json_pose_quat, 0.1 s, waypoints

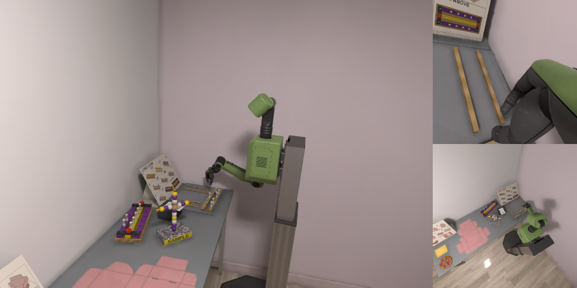R 466 -339 99, 0 -3 -100, 78 -63 2, 10, tips 15 29 124, 15 65 125, 6 44 74, -10 40 66. Base. Camera -118 1378 895, 29 -92 -26, -95 -32 6
{"arm": {"position": [0.466, -0.339, 0.099], "rotation": [0.013, 0.903, 0.430, -0.006], "gripper": 0.010, "thumb": [0.015, 0.029, 0.124], "index": [0.015, 0.065, 0.125], "middle": [0.006, 0.044, 0.074], "ring": [-0.010, 0.040, 0.066]}, "base": [0.000, 0.000, 0.000]}

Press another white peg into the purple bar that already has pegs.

{"arm": {"position": [0.422, -0.337, 0.092], "rotation": [0.012, 0.903, 0.429, -0.010], "thumb": [0.014, 0.030, 0.124], "index": [0.015, 0.064, 0.125], "middle": [0.007, 0.043, 0.073]}}
